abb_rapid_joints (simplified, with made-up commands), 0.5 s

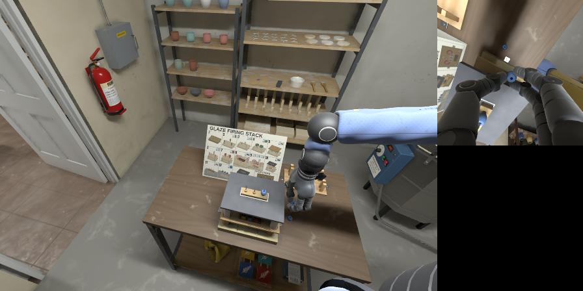R joints 93 74 -113 136 -76 -13 -27, 456 -415 212, -1 0 -100, -100 6 1, 7, tips 0 -17 176, 15 15 178, -15 10 177. Torso joints 905. Base. Camera 134 -31 906, 71 -18 -68, -25 -97 -1
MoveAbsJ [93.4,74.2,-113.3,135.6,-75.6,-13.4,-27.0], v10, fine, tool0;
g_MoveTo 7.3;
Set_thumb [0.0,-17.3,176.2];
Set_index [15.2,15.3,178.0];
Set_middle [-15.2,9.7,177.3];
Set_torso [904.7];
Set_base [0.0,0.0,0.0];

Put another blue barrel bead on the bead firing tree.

MoveAbsJ [98.9,60.5,-109.9,134.2,-79.5,-4.2,-10.4], v300, fine, tool0;
g_MoveTo 0.0;
Set_thumb [0.0,-8.0,172.9];
Set_index [15.2,7.6,175.3];
Set_middle [-15.2,5.1,175.3];
Set_torso [905.6];
Set_base [-0.1,0.0,0.0];
